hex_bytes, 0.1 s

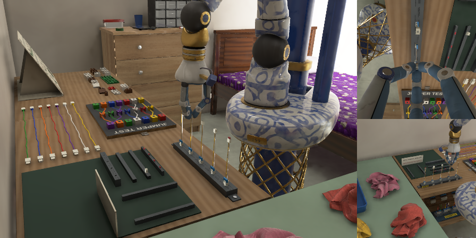R 36 294 823, -2 100 3, -100 -2 4, 0, tips 0 -9 147, 8 6 148, -5 3 146. Camera 430, 0 36 93, 100 -1 0

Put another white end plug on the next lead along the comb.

8088068007C27807FEFFF800800800800800800800800800
